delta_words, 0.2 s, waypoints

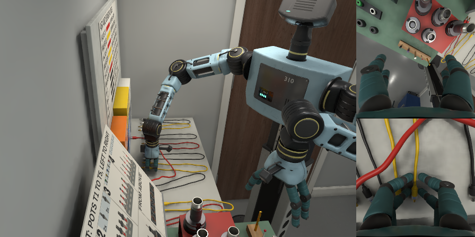R -80 831 982, 0 100 1, 0 1 -100, 8, tips 19 -11 131, 19 13 131, -19 12 131, -19 -18 132. L 259 471 459, 0 100 0, -60 0 80, 112, tips 19 66 131, 19 -66 131, -19 -66 131, -19 66 131. Base. Camera 1646, 3 49 87, 100 -5 0

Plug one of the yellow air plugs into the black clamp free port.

R up 11 near 1 tipnear 1 tipright 1 close 8t500508500i500493500m500496500r500502499 L left 1 tipaway 0 B500500500
